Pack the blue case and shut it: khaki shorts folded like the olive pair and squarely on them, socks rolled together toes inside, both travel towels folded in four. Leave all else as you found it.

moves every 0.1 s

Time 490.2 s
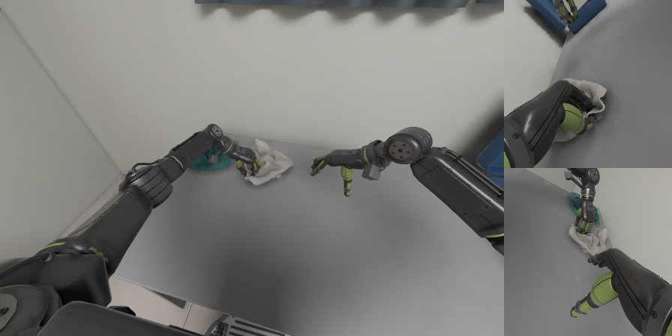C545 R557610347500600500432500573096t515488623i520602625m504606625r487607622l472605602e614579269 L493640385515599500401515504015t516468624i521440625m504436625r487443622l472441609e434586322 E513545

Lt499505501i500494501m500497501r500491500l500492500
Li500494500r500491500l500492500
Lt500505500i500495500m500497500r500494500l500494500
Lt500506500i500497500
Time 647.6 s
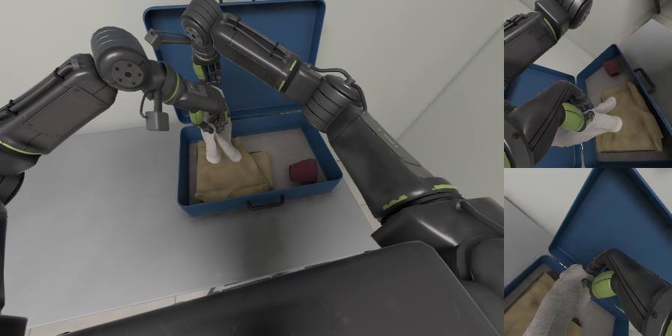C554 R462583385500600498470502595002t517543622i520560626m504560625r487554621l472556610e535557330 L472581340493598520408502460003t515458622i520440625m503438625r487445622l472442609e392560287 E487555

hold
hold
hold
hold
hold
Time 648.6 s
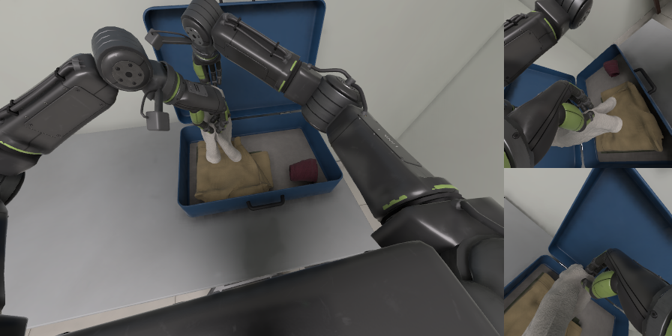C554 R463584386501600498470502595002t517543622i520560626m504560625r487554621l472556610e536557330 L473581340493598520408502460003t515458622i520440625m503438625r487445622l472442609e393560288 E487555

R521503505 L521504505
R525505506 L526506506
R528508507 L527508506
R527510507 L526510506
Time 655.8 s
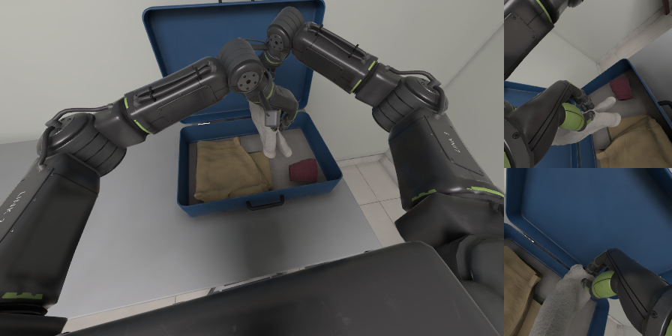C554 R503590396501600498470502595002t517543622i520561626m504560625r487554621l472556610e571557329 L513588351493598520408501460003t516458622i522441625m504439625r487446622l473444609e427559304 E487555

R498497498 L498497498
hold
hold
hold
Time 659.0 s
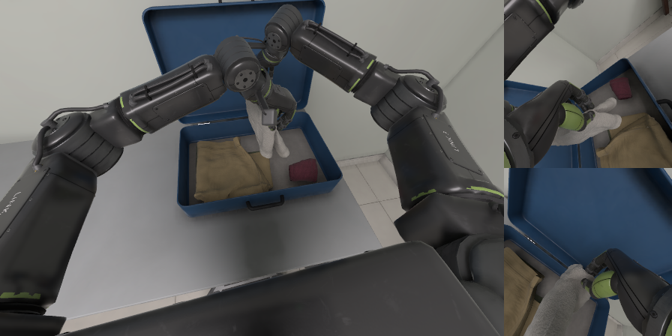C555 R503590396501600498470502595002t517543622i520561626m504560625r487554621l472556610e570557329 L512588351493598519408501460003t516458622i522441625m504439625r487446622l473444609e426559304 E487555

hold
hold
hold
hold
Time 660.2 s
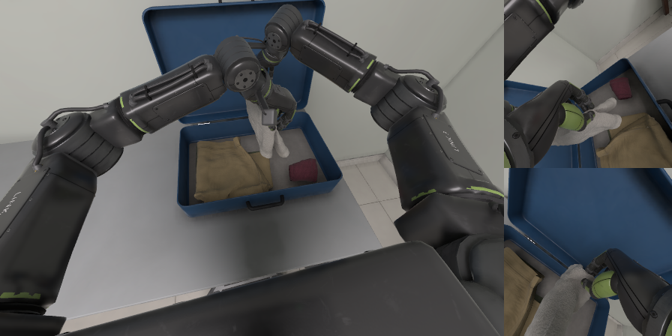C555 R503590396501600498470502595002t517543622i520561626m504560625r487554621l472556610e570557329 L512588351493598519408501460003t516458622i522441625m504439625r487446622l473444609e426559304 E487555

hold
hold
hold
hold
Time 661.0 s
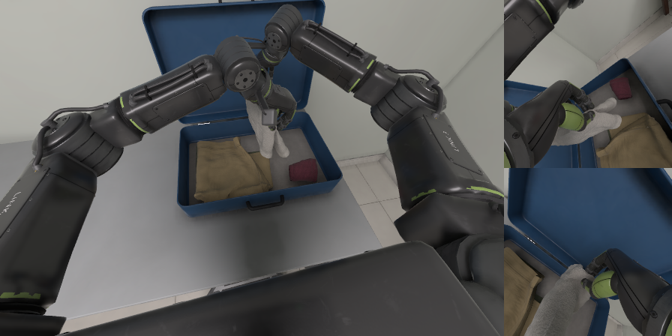C555 R503590396501600498470502595002t517543622i520561626m504560625r487554621l472556610e570557329 L512588351493598519408501460003t516458622i522441625m504439625r487446622l473444609e426559304 E487555

B501506500
B504519500
B506532499
B507537499
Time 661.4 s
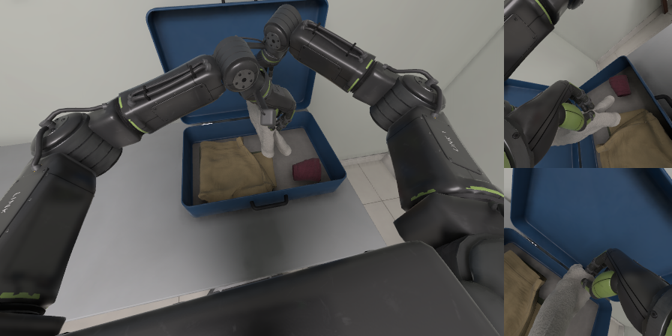C555 R501590396500600498470502595002t517543622i520561626m504560625r487554621l472556610e567556329 L511588350492598519408500460003t516458622i522441625m504439625r487446622l473444609e422559304 E487555

B506531500
B503516500
hold
hold
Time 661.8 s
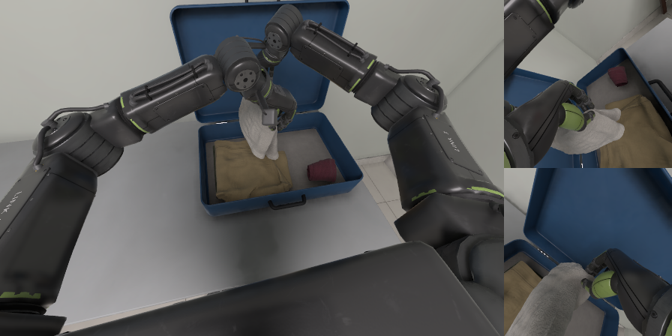C554 R504590396501600498470502595002t517543622i520561626m504560625r487554621l472556610e574557329 L514588351494598519408502460003t516458622i522441625m504439625r487446622l473444609e430559304 E487555

hold
hold
hold
hold
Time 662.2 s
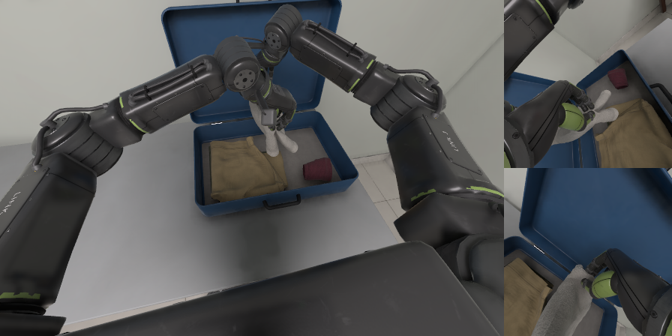C555 R502590396500600498470502596002t517543622i520561626m504560625r487554621l472556610e568557329 L512588350492598519408501460003t516458622i522441625m504439625r487446622l473444609e424559304 E487555

hold
hold
hold
hold
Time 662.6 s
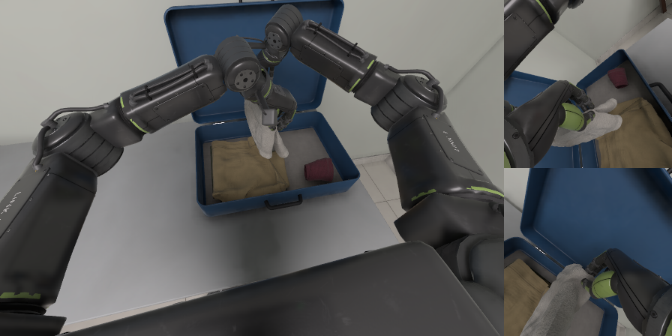C555 R503590396500600498470502596002t517543622i520561626m504560625r487554621l472556610e570557329 L512588350493598519408501460003t516458622i522441625m504439625r487446622l473444609e426559304 E487555

hold
hold
hold
hold
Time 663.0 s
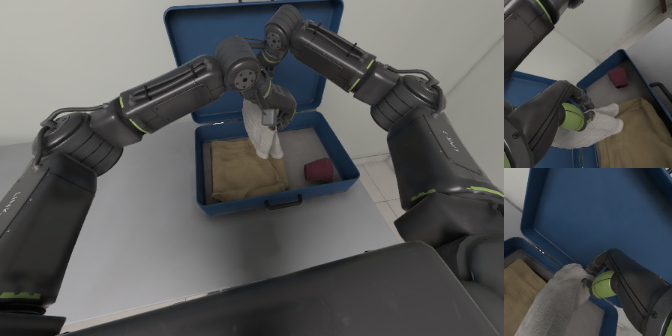C555 R502590396501600498470502595002t517543622i520561626m504560625r487554621l472556610e570557329 L512588351493598519408501460003t516458622i522441625m504439625r487446622l473444609e426559304 E487555

hold
hold
hold
R498499498 L498499498
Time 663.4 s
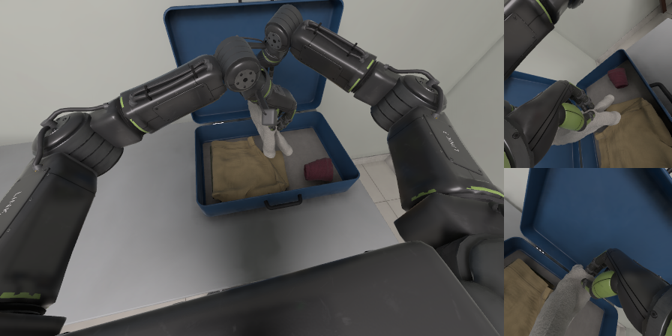C555 R503590396500600498470502595002t517543622i520561626m504560625r487554621l472556610e570557329 L512588351493598519408501460003t516458622i522441625m504439625r487446622l473444609e426559304 E487555

R496502495 L495503495
R493507492 L492507492
R488512489 L488512488
R484516487 L485516486
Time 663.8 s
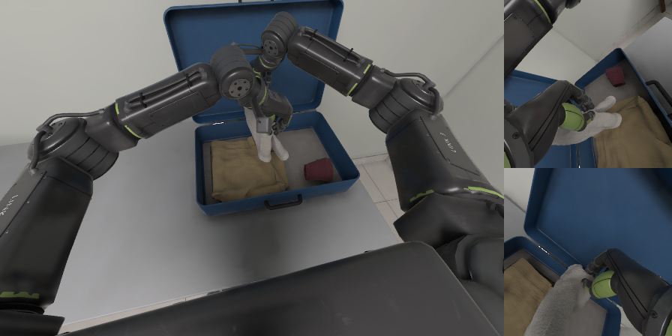C555 R500593394500600498470502595002t517543622i520561626m504560625r487554621l472556610e570558329 L509591348493598520408501460003t516458622i522441625m504439625r487446622l473444609e422562303 E487555

R482519488 L482519488500500499500
R482520491 L481520491500500498500
R481520493 L481521493501500497500
R481520495500500499500 L481520494501500496500
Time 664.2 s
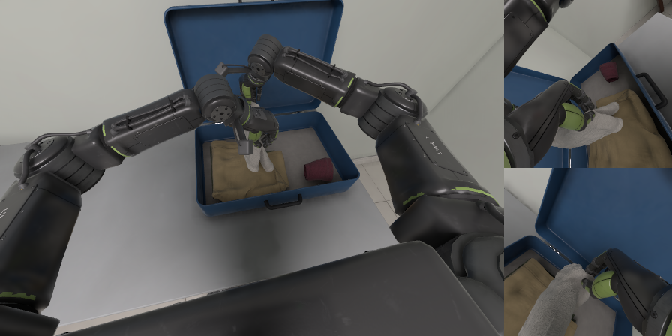C554 R492602390501600498470502595002t517543622i520561626m504560625r487554621l472556610e566563329 L502600344495598520408504460003t516458622i522441625m504439626r487446622l473444609e413569299 E487555

R480519494 L480519494501500495500
R479517494501500499500 L478517494501500495500
R478516494501500498500 L477517493501500495500
R477516493 L476517493501500495500
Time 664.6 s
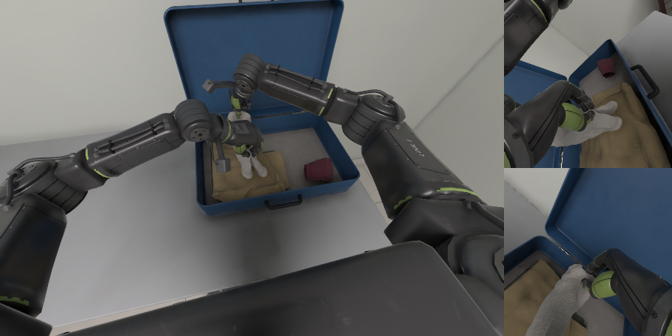C554 R484610388503600499470502595002t517543622i520561626m504560625r487554621l472556610e558567330 L493608342503598522409511460003t516458622i522441625m504439626r487446622l473444609e402576291 E487555

R478516493500500499500e479505501 L476516493501500494500
R478515494501500499500e478503501 L477515494501500494500r500501500
R478515494501500498500 L477516494502500494500m500511496
R478516493 L477516494502500494500i498517493
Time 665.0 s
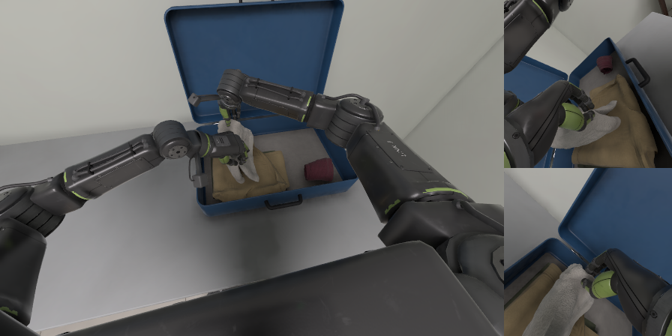C554 R474618386505600499470502595002t517543622i520561626m504560625r487554621l472556610e549569330 L483616340511596524410520461003t516458622i522441625m504439626r487446622l473444609e392582280 E487555

R478516494501500499500 L478517493501500494500
R478516494501500499500 L478517493501500494500t503476488
R479516494500500498500 L478517494501500494500
R479517494 L478517494501500494500e485502478
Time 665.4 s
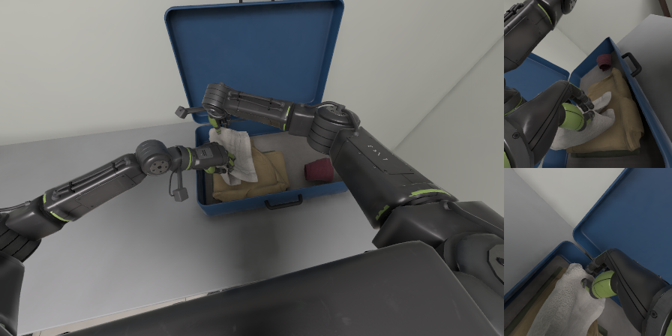C554 R466624384507600500470502595002t517543622i520561626m504560625r487554621l472556610e539572328 L475622338519595526412528461003t516457622i521441625m504439626r487446622l473444609e385586269 E487555

R479518494501500499500 L479518494501500494500e487502479
R481517494501500499500 L480518494502500495500e489503480
R485513495501500499500 L484514495501500496500
R490509496 L489510496501500497500
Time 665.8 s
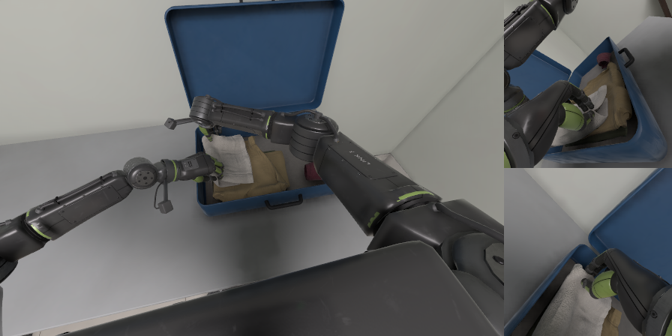C554 R456633381509600500470502595002t517543622i520561626m504560625r487554621l472556610e530575326 L466631336528592528415537462002t516457622i521440625m504438627r487446622l473444609e380586261 E487555

R495504498 L495505498
R500501499
hold
hold
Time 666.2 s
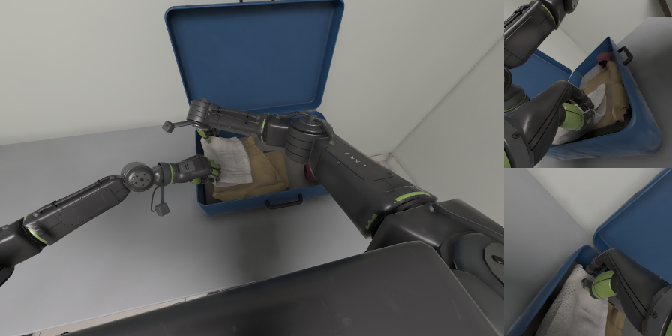C554 R455634381509600501470502595002t517543622i520561626m504560625r487554621l472556610e528576325 L464632335529591528416538462002t516457622i521440625m504438627r487446622l473444609e380587259 E487555

hold
hold
R502498500 L502498499
L503498500
L503499500
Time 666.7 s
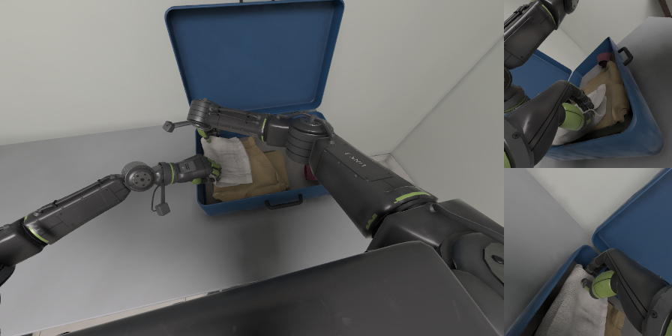C554 R455634381509600501470502595002t517543622i520561626m504560625r487554621l472556610e528576325 L464632335529592528416538462002t516457622i521440625m504438627r487446622l473444609e380587259 E487555

hold
hold
hold
R505493500499500501500 L505493500500499501500
R509487501499500502500 L508487501499499504500
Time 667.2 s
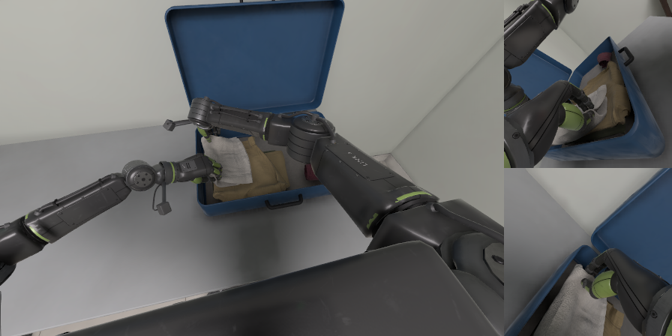C554 R456632381508600500470503595002t517543622i520561626m504560625r487554621l472556610e529576325 L466631336528592528415537462002t516457622i521440625m504438627r487446622l473444609e380587260 E487555

R513480502499500503500 L513480502498500506500
R515475502499500504500 L515475503498500508500
R516472503499501505500e521488507 L516473502498500509500
R515471502499501505500 L515472502498500509500
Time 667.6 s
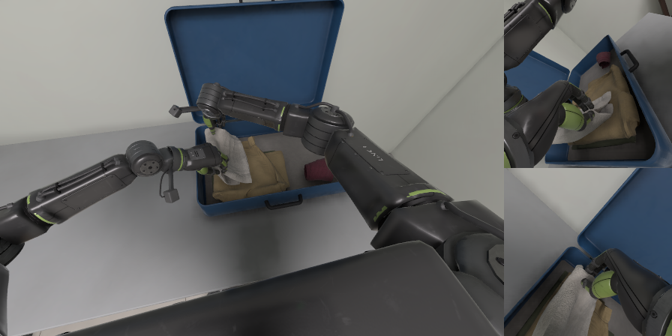C554 R461624383503600499470502595002t517543622i520561626m504560625r487554621l472556610e538572328 L470622337518595525412527461003t516457622i521441625m504439627r487447622l473444609e382582268 E487555

R512471501499500503500 L513472502499500507500
R510471501499499502500 L511472502499500507500
R509471501499500502500 L509471501499500506500
R509471501499500503500 L509470501499500506500
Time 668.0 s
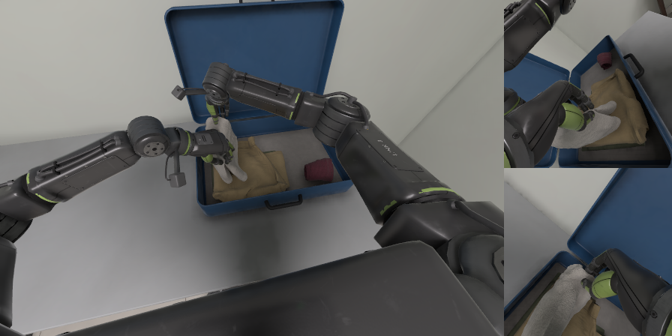C554 R465611384498600497470502595002t517543622i520561626m504560625r487554621l472556610e544568330 L474609338507597523410516460003t516458622i521441625m504439626r487447622l473444609e386576277 E487555

R512474501499500503500 L512473502498500507500
R518479503499500504500 L517476503498500509500
R524490505499500507500 L523488504498500508500l500501500
R528501506498500510500e534507497 L527500505498500507500
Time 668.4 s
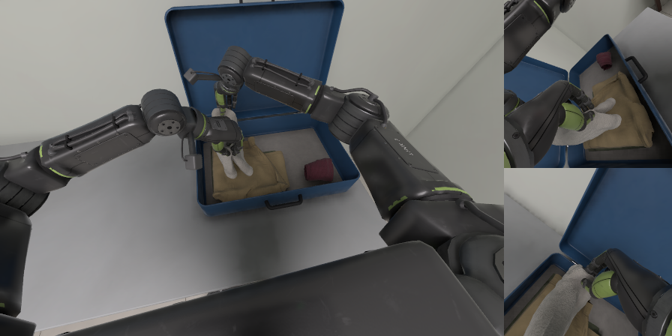C554 R473604385490599496470501595002t517543622i520561626m504559625r487554621l472556610e552566331 L482602339496598520409504460003t516458622i521441625m504439626r487447622l473445609e394569287 E487555

R529509506497500511500 L528507505e526497520
R529511506497500511500 L527509505
R527512505498500510500 L525511504
R526512505498500510500 L524513504
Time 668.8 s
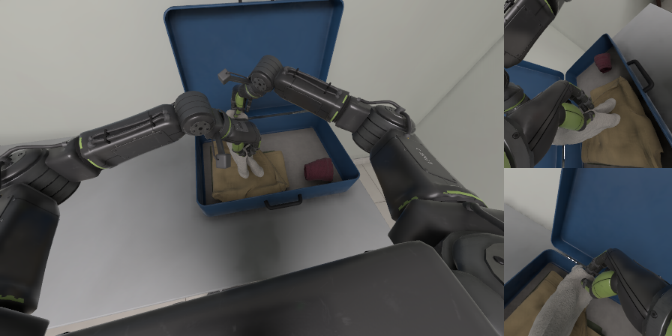C554 R484610388475596492470500595002t517543622i520561626m504559625r487554621l472556610e567571327 L493607342493598519409502460003t516458622i521441625m504439626r487447622l473445609e404569294 E487555

R526513505497500511500 L524513504
R527514505497500511500 L524513505
R527514505497500511500 L525514505501500501500
R525514505498500512500 L525515504
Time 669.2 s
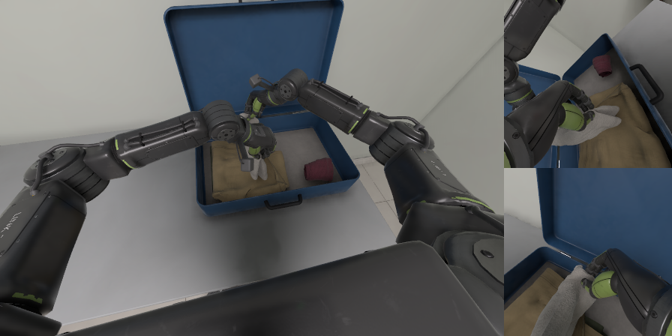C554 R495616391459590487469499595002t517543622i520561626m504559625r487554621l472556610e578577322 L504613345492598519409501460003t516458622i521441625m504439626r487447622l473445609e414573298 E487555

R523515505498500512500 L523515504500500501500
R523516505497500511500 L522515504500500502500
R523517505497500511500 L523516504500500502500
R522517504498500511500 L522517504500500502500
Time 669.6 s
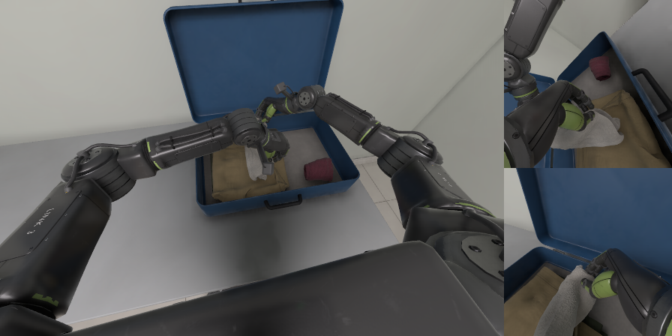C554 R505623393444581484470498595002t517543622i520561626m504559625r487554621l472556610e584583317 L514621347490598519409498459003t516458622i521441625m504439626r487447622l473445609e425576301 E487555

R523518505498501511500 L522518504500500502500
R522517505498501511500 L522517504500500503500
R522518504498500511500 L522517503500500503500
R521517504498500511500 L521516503500500503500
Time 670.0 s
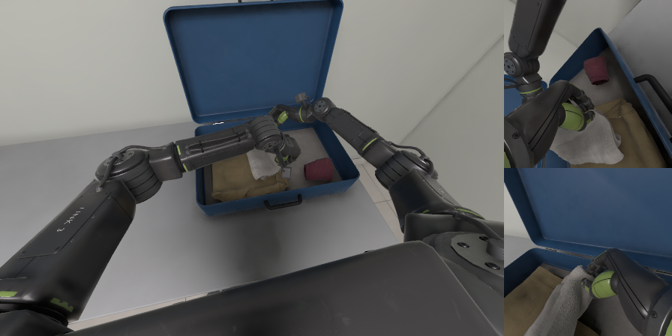C554 R514631395431570482471497596002t517543622i520561626m504559625r487554621l472556610e584590312 L523629349485597518409494459003t516458622i521441625m504439626r487447622l473445609e437578302 E487555

R517514503498500509500 L517513503500500502500e525500501
R512510502499500506500 L512509502500500502500
R506505500499500503500 L505504500
hold
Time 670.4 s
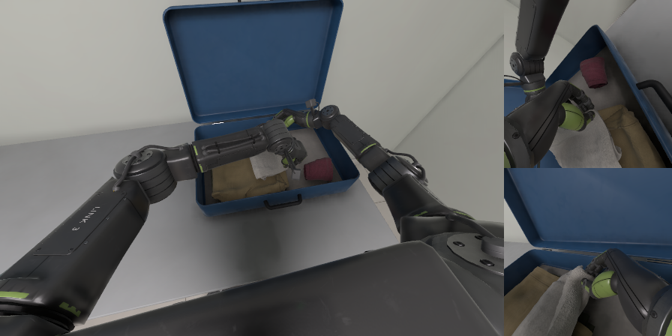C555 R518635396426564480471496596002t517543622i520561626m504559625r487554621l472556610e581594311 L528633350483597517409491459003t516458622i521441625m504439626r487447622l473445609e444578302 E487555

hold
L499498499
Rm500492497
R500498499
hold
R499498499 L498498499
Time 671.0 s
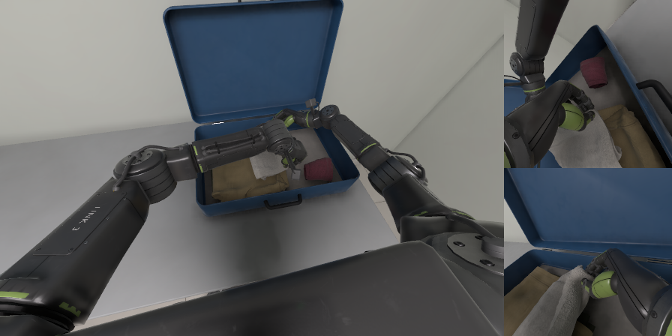C554 R518635396426564480471496596002t517543622i520561626m504559625r487554621l472556610e581594311 L528633351483597517409491459003t516458622i521441625m504439626r487447622l473445609e445578302 E487555

hold
hold
R499498499
hold
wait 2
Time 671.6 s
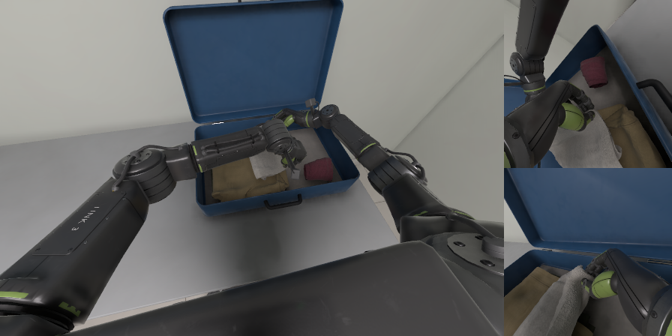C554 R518635397426564480471496596002t517543622i520561626m504559625r487554621l472556610e581594311 L527632351483597517409491459003t516458622i521441625m504439626r487447622l473445609e444578302 E487555

R499494498501500497500e504493502 L499493498500500499500
R498489498502499495500 L498486498500500498500
R497482498502499492500 L497477498500500497500
R496479497503500489500 L495472498500500497500
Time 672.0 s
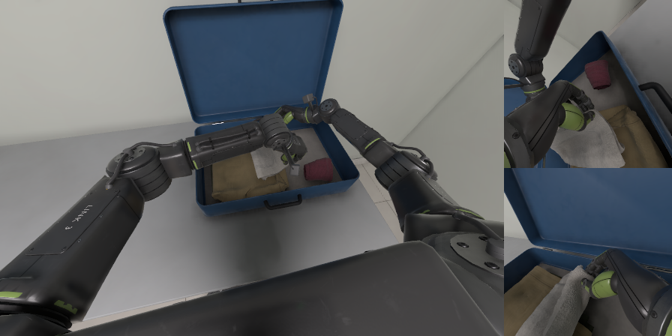C555 R518630396432571481470497595002t517543622i520561626m504559625r487554621l472556610e584591312 L527626350486598517409494460003t516458622i521441625m504439626r487447622l473445609e442577302 E487555

R495475497504500488500 L494469498501501497500e489480506
R494475496503500487500 L493469498501501497500e486475506
R493475497503500488500 L492470498501500497500
R492475497503500488500 L491471497e488480503
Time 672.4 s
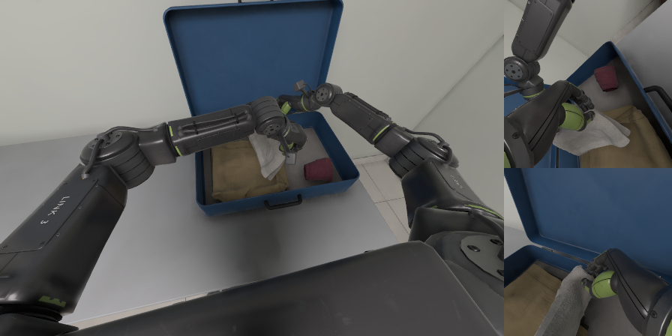C554 R516621396446583485470497595002t517543622i520561626m504559625r487554621l472556610e589582314 L524613350490598519408499460003t516458622i521441625m504439626r487447622l473445609e436568304 E487555

R492476496503500489500 L490471497500500498500e487475503
R492475496502500490500 L489471497e488477502
R491473496502499490500 L488473496500500499500
R488471496502499489500 L486477495500500499500
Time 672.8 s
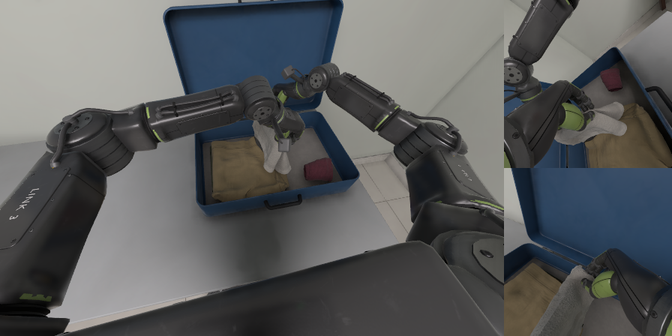C554 R513610395460591488469498595002t517543622i520561626m504559625r487554621l472556610e588574317 L520602349492598519408501460003t516458622i521441625m504439626r487447622l473445609e430559305 E487555

R486471495503500489500 L484484495500500499500
R483473495503500489500 L481489495500500499500
R480480494503500488500 L476493494
R477487493502500489500i500481493 L473495493
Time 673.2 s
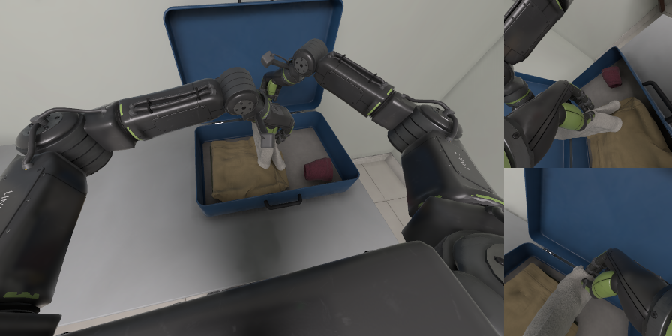C554 R508602394474596492469500595002t517543622i520561626m504559625r487554621l472556610e583568322 L512598347493598519408502460003t516458622i521441625m504439626r487447622l473445609e422558304 E487555

R474491492502500491500 L471497492
R472494492502500492500e478492510 L472497492
R471496492502500493500r500499500e475491511 L473498492
R470497492501500494500 L474498492e478506490
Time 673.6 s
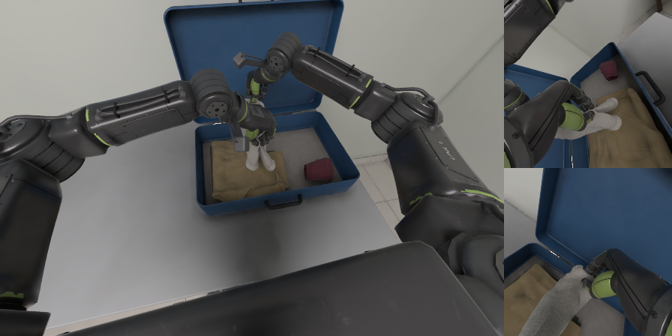C554 R495599391487599495469501595002t517543622i521560626m504559625r487554621l472556610e574564327 L499597344494598519408502460003t516458622i521441625m504439626r487447622l473445609e411558300 E487555

R470498491501500494500 L474500493
R470498491502500494500 L475501493
R470500492501500496500 L475504493
R471503492 L475507493
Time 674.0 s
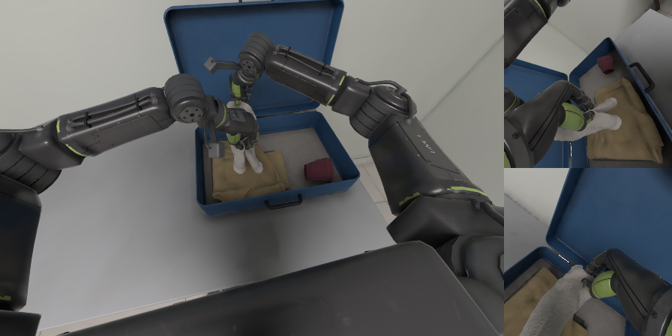C554 R483599388494600496469502595002t517543622i521560626m504559625r487553621l472556610e562562330 L489599341493598519408502460003t516458622i521441625m504439626r487447622l473445609e402561294 E487555

R472507492500500499500 L477509494
R474510492 L479511494
R477514493 L482516494
R480517495 L485520495
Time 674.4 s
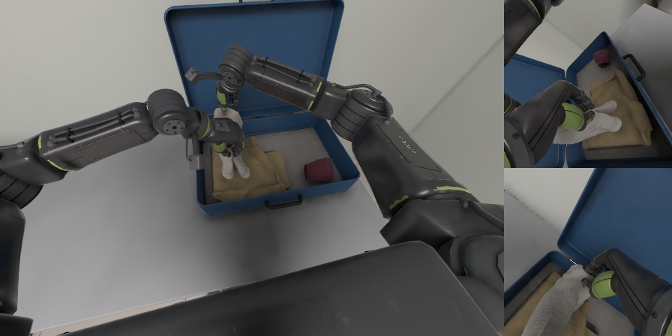C554 R472605385495600496469502595002t517543622i521560626m504559625r487553621l472556610e553564331 L480605339494598519408502460003t516458622i521441625m504439626r487447622l473445609e394564289 E487555

R485522496500500502500 L491522497
R491524497500500503500e495511498 L497521498
R505522500499500505500 L508518501
R517517503499500507500 L518514503
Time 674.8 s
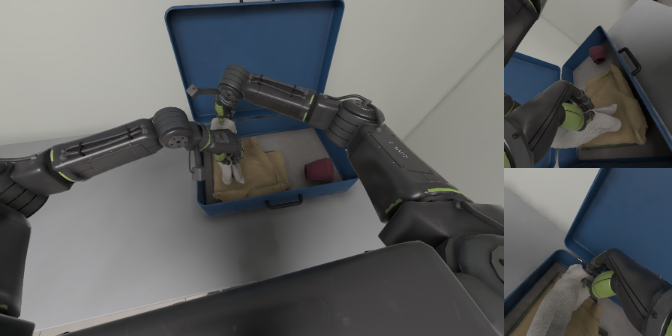C554 R471615385489599495469501595002t517543622i521560626m504559625r487553621l472556610e552569330 L481614339494598519408502460003t516458622i521441625m504439626r487447622l473445609e394569287 E487555

R526512505498500508500 L525510504
R529507505498500509500 L526505505
R531503506498500509500 L526502505e522501514
R531501506498500509500m501492496 L525501504e521500513
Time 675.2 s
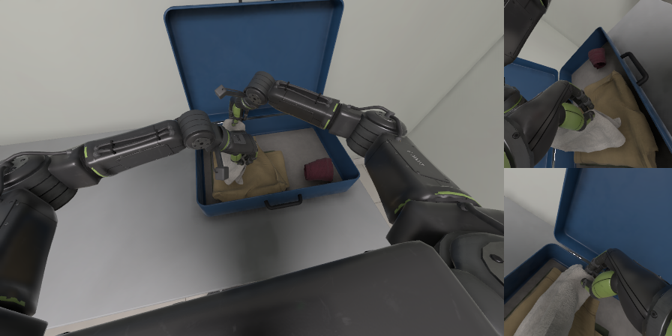C554 R480618387478597493469500595002t517543622i521560626m504559625r487553621l472556610e564574327 L490616341493598519408501460003t516458622i521441625m504439626r487447622l473445609e402571292 E487555

R530500506498500509500 L525500504e522501512
R530501506498500509500 L525500504e522502511
R530500507498500509500 L525500505e524501511
R530502506497500509500 L526501506e525501510
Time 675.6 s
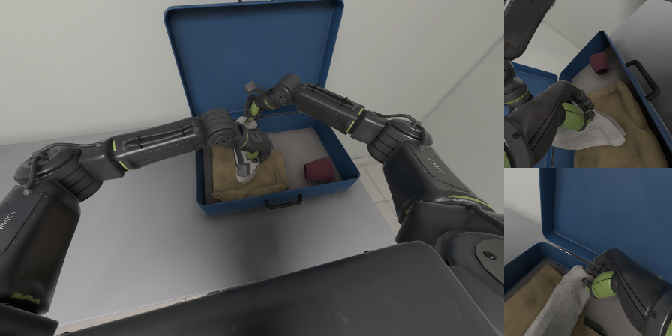C554 R495619391464593489469499595001t517543622i521560626m504559625r487553621l472556610e577577323 L502617344493598519408501460003t516458622i521441625m504439626r487447622l473445609e412572297 E487555

R528503506498500510500 L527501506
R528505506498500512500 L527503505500500501500
R526509505497500512500 L526507504500500502500
R524510504497500512500 L526510504500500503500
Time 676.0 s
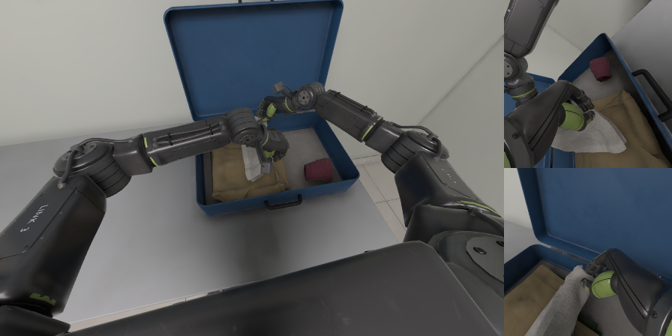C554 R506622393449584485469498595001t517543622i521560626m504559625r487553621l472556610e584580317 L514620347491598518408499460003t516458622i521441625m504439626r487447622l473445609e424573301 E487555

R522513504497500512500 L525513504500500503500
R522515505497500512500 L523515504500500503500
R521517504498500512500 L522517504500500503500
R519517504498500512500 L520517504500500503500
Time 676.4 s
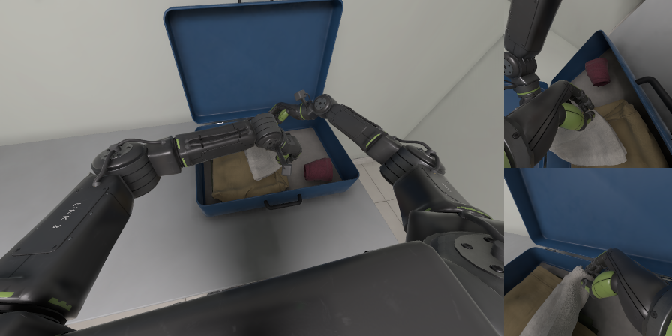C554 R515629396434573482470496595001t517543622i521560626m504558625r487553621l472556610e586587313 L524628350486597517408494460003t516458622i521441625m504439626r487447622l473445609e437575303 E487555

R516515503498500510500 L515514502500500503500
R510511501499500507500 L510510501500500502500
R504505499 L505505500
R500501498
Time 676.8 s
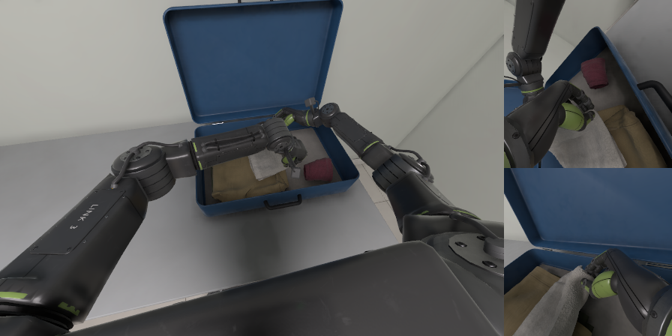C555 R518634396428567481470495595001t518543622i521561626m504558625r487553621l472556610e583592311 L528632351483597517409491460003t516458622i521441625m504439626r487447622l473445609e444576302 E487555

hold
hold
hold
hold
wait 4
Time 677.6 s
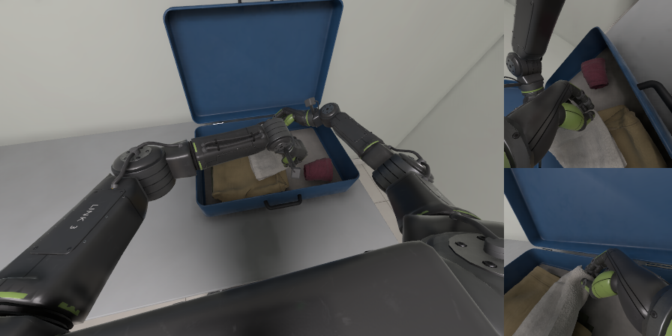C554 R519634396428567481470495595001t518543622i521561626m504558625r487553621l472556610e583592311 L528632351484597517409491460003t516458622i521441625m504439626r487447622l473445609e445576303 E487555

R501503500499500501500 L501504499500500501500
R503509500499500502500 L503510500
R504512500499500503500 L504512500500500501500
R504512500499500503500 L503512500500500502500
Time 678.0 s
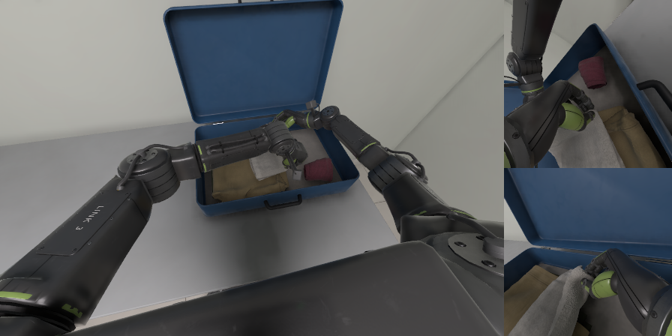C554 R520637397426565480470496595001t518543622i521561626m504558625r487553621l472556610e581594312 L529636351482597517409490460003t516458622i521441625m504439626r487447622l473445609e447578302 E487555

R504511500499500503500 L504511499500500502500
R503510499500500503500 L503510499
R502506499 L502506499500500501500
L500502499
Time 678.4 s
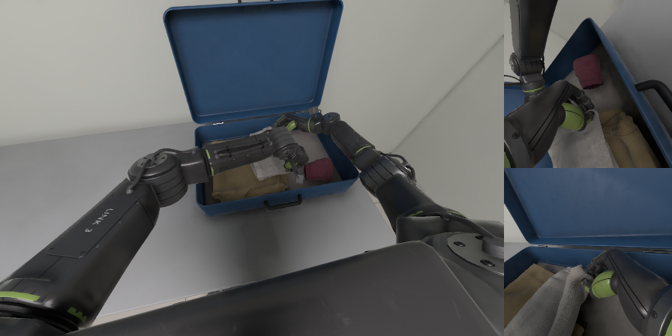C555 R521642397424562480471495595001t518543622i521561626m504558625r487553621l472556610e577596312 L531640351480597516409488460003t516458622i521441625m504439626r487447622l473445609e451579301 E487555

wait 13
Rt501521490i499482493m500493497 Lt502477490i499516495
Rt500519492i499484494m500494498 Lt502479491i499515495m500509496
Rt500517493i500485495 Lt502481492i499513495l500499500
Rt499507497i500490497m501497499r500503500l500502500 Lt500491496i499508497m501506497r500497500l500497500
